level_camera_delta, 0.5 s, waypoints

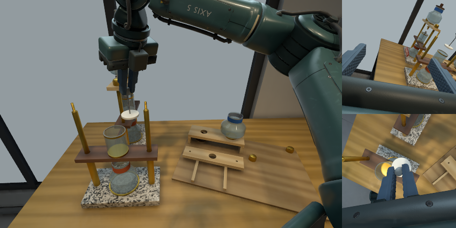R -109 140 392, -24 93 28, 76 0 65, 12. L -416 193 106, 8 7 99, 98 -16 -7, 110. Base. Head -28 29. Camera 462, 0 48 88, 100 0 0

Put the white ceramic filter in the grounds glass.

R466516462500499500488 L500500500500500500500 E501500
